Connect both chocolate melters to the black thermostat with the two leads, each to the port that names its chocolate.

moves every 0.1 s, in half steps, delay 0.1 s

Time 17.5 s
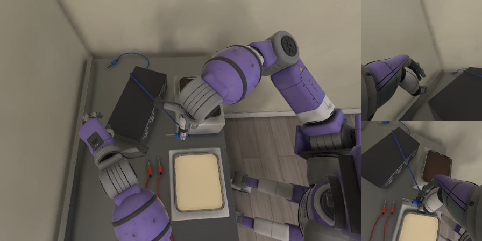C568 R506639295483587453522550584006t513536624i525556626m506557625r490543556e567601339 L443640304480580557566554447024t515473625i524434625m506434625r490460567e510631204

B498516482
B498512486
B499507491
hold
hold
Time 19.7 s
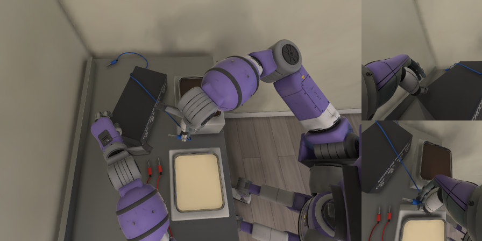C568 R507650297482588456534548581006t513536624i525556626m506557625r490543556e568605337 L445652309483580558563554444024t515473625i524434625m506434625r490460567e508638205

R467504512501516483500e470486457
R448496517497506485500e458496447
R435492519497500485500e448506434
R435494519496500486500e439518427
R444498518497500487500
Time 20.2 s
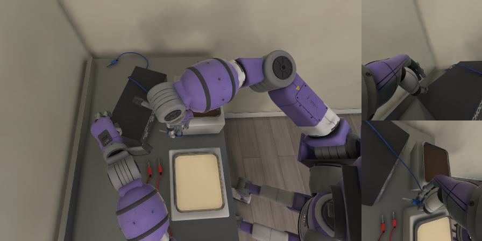C568 R495650300492590457551541575006t513536624i525556626m506557625r490543556e556604320 L445652309483580558563554444024t515473625i524434625m506434625r490460567e508638205

R456504516496500489500
R464512512498502490500e453522412
R472530508e471520438
R482544503e487520484
R493562505499500502500e496520517
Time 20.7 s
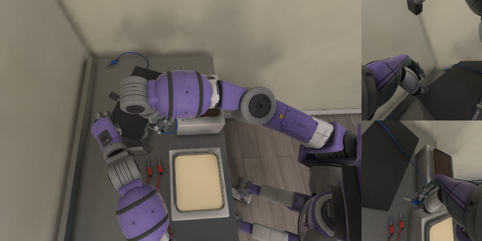C568 R486654303499589454555539574006t513536624i525556626m506557625r490543556e547610305 L445652309483580558563554444024t515473625i524434625m506434625r490460567e508638205

R496564505
R499566502500500500500
R500562500
R500552500
R500538500
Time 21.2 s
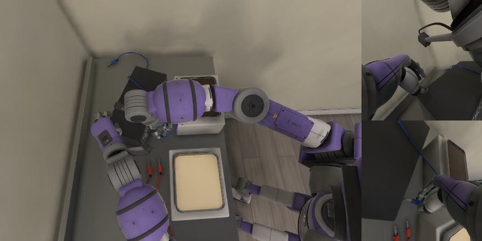C568 R485669304499589454555539574006t513536624i525556626m506557625r490543556e547615309 L445652309483580558563554444024t515473625i524434625m506434625r490460567e508638205

R500520500
hold
hold
hold
R500500500 L500506500507506495500t500498500i500499500
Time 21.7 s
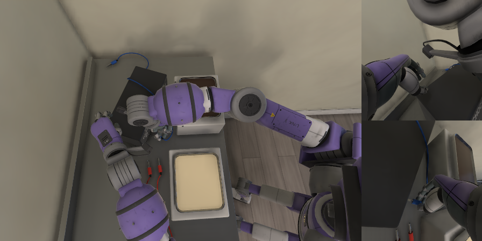C568 R485674304499589454555539574006t513536624i525556626m506557625r490543556e547617310 L445652309483580558563554444024t515473625i524434625m506434625r490460567e508638205

R500502500 L498514499515512491500t501493498i500502500m500503499r500500499
R496504502502498504500 L497518497519514490500t500498500i500501500m500502500
R493504502502498507500 L497516497519514490500t500496499
R492504504503500513500 L498516499512510495500t501490498i499504499m500504499r500500498
R492508504504502517500 L498518499t500499500i500500501m500501500r500500501
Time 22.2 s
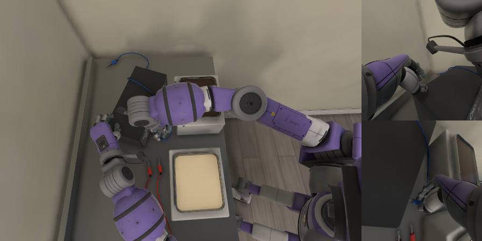C568 R484675304495589455552540575006t513536624i525556626m506557625r490543556e548616312 L445655309496572569561557445015t515466623i523436625m506437625r490460565e509646207

R495510503508500522500 L500514500t500494499i500504500m500504499r500500499
R496510502508500525500 L500516500t499507502i501500501m500498501r500500501
R500506500504500517500 L500514500
R500502500 L502512501
L500508500i500499500
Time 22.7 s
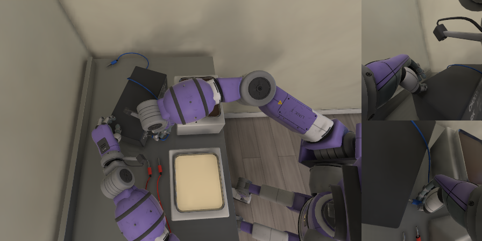C568 R483677304482590460546544577006t513536624i525556626m506557625r490543556e552612320 L445658309496572570561557445015t515467624i524437626m506436625r490460566e509648207

R499500502500500500500 Lt500504500
Lt500506501
R500500500
Lt499507501
R499500502t505525490i496486494m499488494 L502508501t498508501
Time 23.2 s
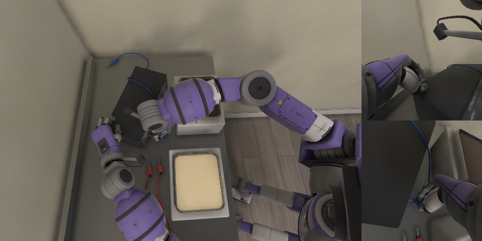C568 R483677304482590460546544577006t513536624i525556626m506557625r490543556e552612320 L445659309496572570561557445015t516467624i524436626m506436625r490460566e509648207

R493500502t505526489 L502522501
R487500503 L502536501t498509502
R481502505i495486494 L500536503t498511503
R472502508 Lt496514504
R466502513 L498528509t494518504
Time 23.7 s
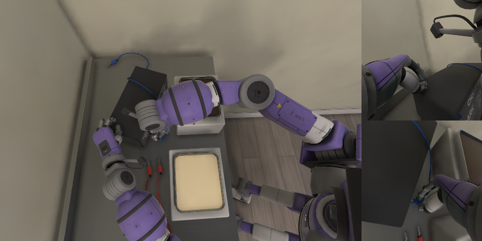C568 R480676305482590460546544577005t512536624i524556626m505557625r490543556e550614317 L445660308495571570560558445010t519461622i524436626m506436625r490460566e510650207

R464502512 Lt493520504
R464502512500502503500 Lt493522504
R464502512 L498528509497500497500t493524504
R471504510 Lt494526504
L498528506t493528504
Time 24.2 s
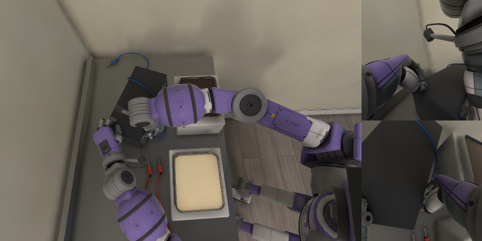C568 R475676306482590459547544577004t508538623i524556626m505557625r490543556e546619310 L445660308495571570561558446010t517461622i524436626m506436625r490460566e510650207

R493504505 L498518506t492530504
R504504501 L498512506t493531504
R504504501 L498512506t493533504
Lt493531503
Lt494531502
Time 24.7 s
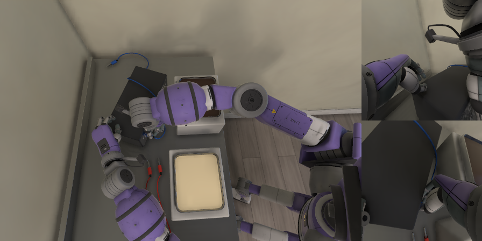C568 R476676306481589460547545577004t510537623i524555626m505556625r490543556e548617313 L445658309495571570561558446016t514467625i524436626m506436625r490460566e509649207

R500504500
Rt507520493i497488496m500491496 Lt495531500
Rt506515495i498491496m500493497r500500501 Lt495531500
Rt506510498i498493498m501495499r500500502 L499502502500500500500t495532500
hold
Rt505509498i499495498m500497499r500499503 Lt497528500
